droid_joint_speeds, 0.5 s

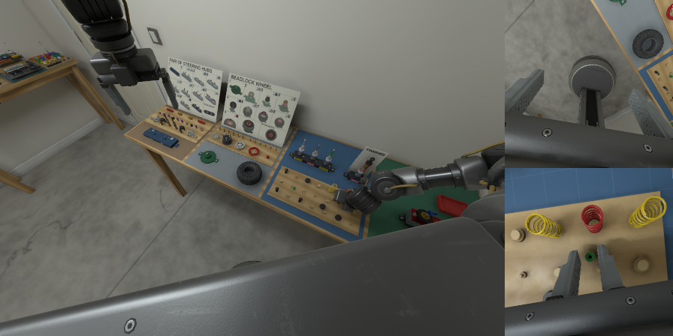R joints 67 69 -123 120 -30 -56 -26, 353 -464 31, 36 -24 -90, -55 -83 0, 23. L joints 130 16 -117 87 -78 39 157, 550 168 460, 0 0 -100, 0 -100 0, 110. Torso joints 903. Base. Camera 121 -15 723, 57 -11 -81, -20 -98 0

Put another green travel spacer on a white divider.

[-0.05, -0.03, 0.00, -0.05, 0.09, 0.00, -0.05, 0.79, 0.00, 0.00, 0.00, 0.00, 0.00, 0.00, 0.00, 0.00, 0.000, 0.000, 0.000, 0.000]
